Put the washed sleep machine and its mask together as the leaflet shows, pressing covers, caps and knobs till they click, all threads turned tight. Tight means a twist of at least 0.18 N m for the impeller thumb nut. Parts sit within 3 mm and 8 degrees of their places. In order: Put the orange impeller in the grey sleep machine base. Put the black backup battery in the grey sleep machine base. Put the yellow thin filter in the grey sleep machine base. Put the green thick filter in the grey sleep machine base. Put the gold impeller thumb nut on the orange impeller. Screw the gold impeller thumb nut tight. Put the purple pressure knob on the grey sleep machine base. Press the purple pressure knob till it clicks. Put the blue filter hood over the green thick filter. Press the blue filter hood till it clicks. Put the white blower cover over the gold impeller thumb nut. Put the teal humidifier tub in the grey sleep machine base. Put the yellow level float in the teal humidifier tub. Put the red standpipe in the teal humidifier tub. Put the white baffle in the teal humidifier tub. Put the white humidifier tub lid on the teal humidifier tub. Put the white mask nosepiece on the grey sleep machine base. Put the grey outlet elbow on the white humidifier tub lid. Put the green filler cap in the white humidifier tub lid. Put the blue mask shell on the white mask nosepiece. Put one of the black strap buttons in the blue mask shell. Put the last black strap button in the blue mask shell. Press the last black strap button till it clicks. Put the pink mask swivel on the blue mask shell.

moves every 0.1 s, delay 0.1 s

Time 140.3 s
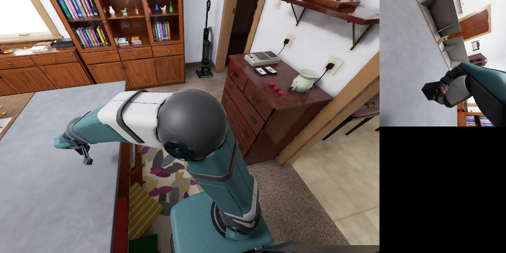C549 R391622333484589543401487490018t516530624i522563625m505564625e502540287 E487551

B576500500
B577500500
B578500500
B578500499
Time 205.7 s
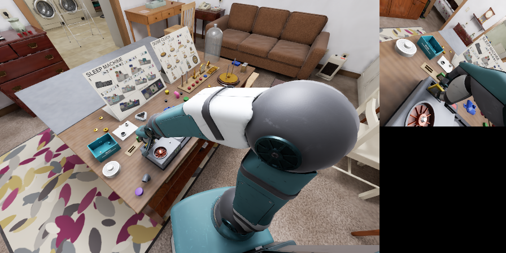C550 R455639344506600507418501557002t515538624i521555625m504554625e530532280 E487551

R498501501498498496500
R499502500
R500504500
R500504500
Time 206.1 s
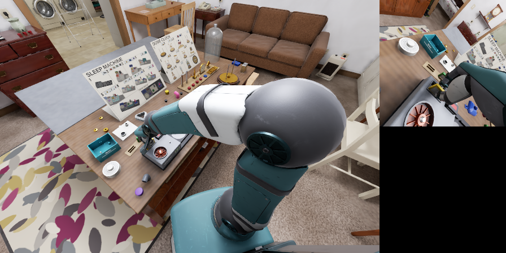C550 R455639344510599505417506555002t515538624i521555625m504554625e528532281 E487551

R500504500
R500505500
hold
R501504499
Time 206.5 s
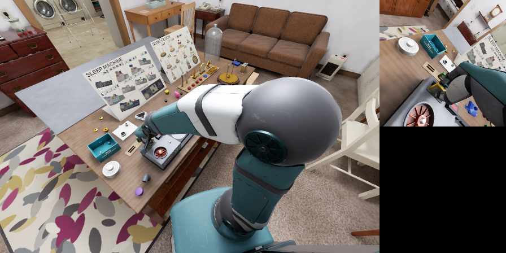C550 R454640344510599505417506555001t515538624i521554625m504554625e528532282 E487551

hold
hold
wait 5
R501503499
R501502499
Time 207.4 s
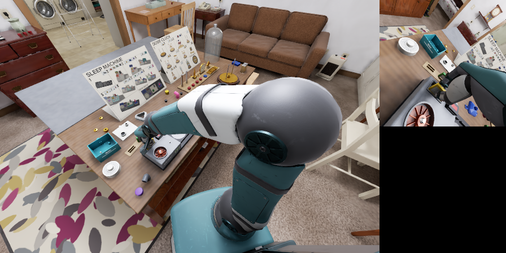C550 R454640344510599505417506555001t515538624i521554625m504554625e528532282 E487551

R501501499
R501499499
R501499500t502510497
R500498500
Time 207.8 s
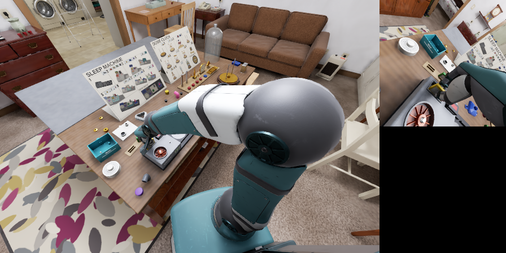C550 R455639344510599505417506555002t515538624i521554625m504554625e528532281 E487551

hold
hold
hold
hold
hold
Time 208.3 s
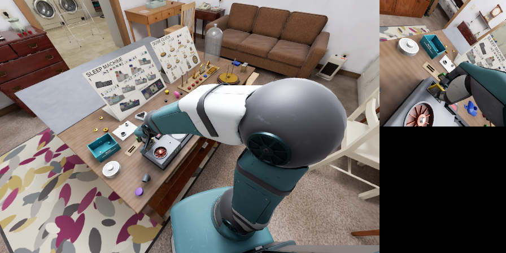C550 R455639344510599505417506555002t516538624i521554625m504554625e528532281 E487551

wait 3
R500500501498500498500
R499500502496500496500
R498501502496500495500
R498501502496500496500
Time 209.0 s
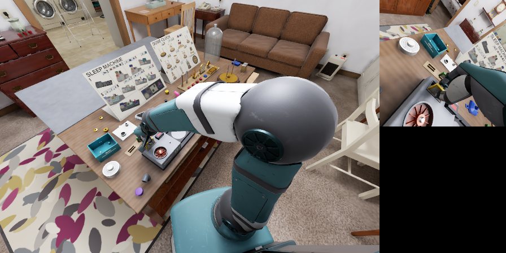C550 R455639344514599501417511555002t516538624i521554625m504554625e527532282 E487551

hold
R500501501
R499501501500500500500
hold
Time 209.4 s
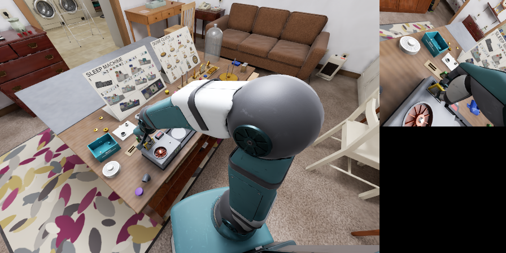C550 R454639344517599499418515555001t516538624i521554625m504554625e525533284 E487551

hold
R500500500501500501500
R500501500502500502500
R501502499503500503500
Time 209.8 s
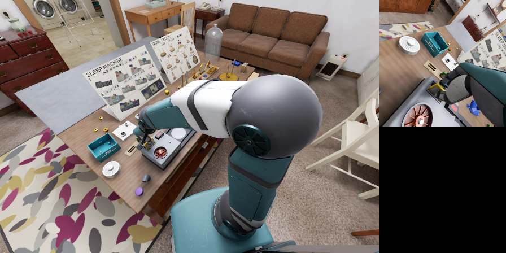C550 R454640345516599500417514555001t516538624i521554625m504554625e525533284 E487551

R502502498504500504500
R503501498504500504500
R503501498504500504500
R502502498504500504500
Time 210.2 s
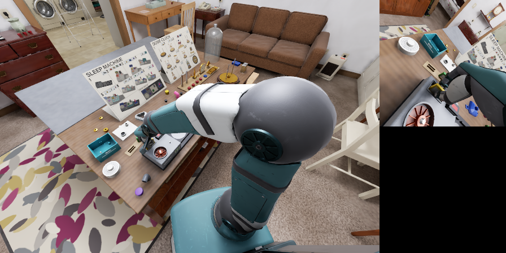C550 R454640344511599505417506555001t516538624i521554625m504554625e527532283 E487551

R502503499502500503500
R501503499
Ri500495499
R500500500500500500500
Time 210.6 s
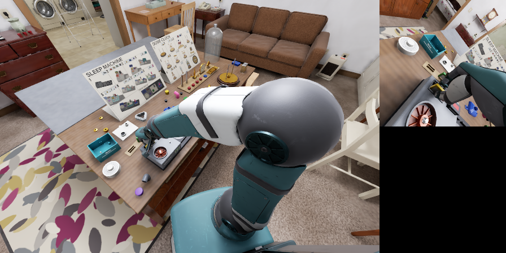C550 R455641344507599508417502555002t516538624i521554625m504554625e528532282 E487551

hold
hold
hold
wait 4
R501501500
